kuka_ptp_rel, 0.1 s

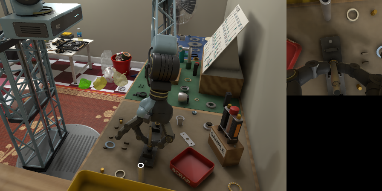R joints -12 78 -56 102 73 42 120, 593 -367 806, -12 -22 -97, -95 31 4, 13, tips 0 -21 158, 30 110 168, 0 16 160, -30 111 168. Torso joints 619. Base. Camera 634 -916 1359, -10 84 -54, 99 12 0

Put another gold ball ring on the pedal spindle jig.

PTP_REL {A1 0.02, A2 0.59, A3 0.11, A4 -0.27, A5 0.58, A6 -0.03, A7 -0.13}
GRIP(0.0)
SET_index({index_x 0.0, index_y -1.1, index_z 1.1})
SET_torso({t1 1.3})
